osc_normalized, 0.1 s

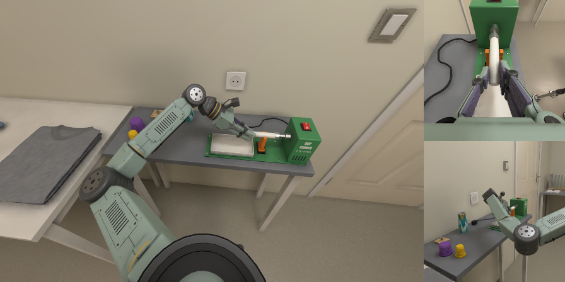R 672 -211 88, -21 -79 -58, -97 26 0, 20. Base. Head -8 46. Camera 236 -11 523, 69 -10 -72, -14 -99 0

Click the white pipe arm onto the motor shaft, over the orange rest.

[-0.007, -0.037, 0.000, 0.000, 0.000, 0.000, 1.00, 0.000, 0.000, 0.000, 0.000, 0.000]
